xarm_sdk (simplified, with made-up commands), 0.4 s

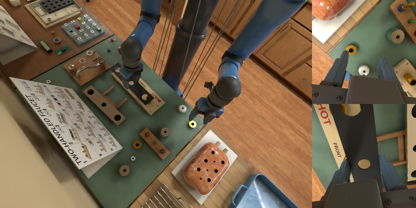R 282 -208 1008, 0 0 -100, 87 -49 0, 58. L 382 134 1051, 18 -5 -98, 12 -99 7, 58. Base. Camera 679 -65 1702, -42 0 -91, -28 95 13
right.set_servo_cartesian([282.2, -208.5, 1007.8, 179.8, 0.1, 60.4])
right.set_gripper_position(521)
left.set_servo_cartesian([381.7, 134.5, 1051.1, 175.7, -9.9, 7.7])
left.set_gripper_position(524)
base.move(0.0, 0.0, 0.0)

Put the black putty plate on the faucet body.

right.set_servo_cartesian([252.0, -191.4, 991.8, 179.9, 0.0, 60.4])
right.set_gripper_position(425)
left.set_servo_cartesian([381.0, 134.7, 1051.3, 175.7, -9.9, 7.7])
base.move(-0.1, 0.1, 0.0)
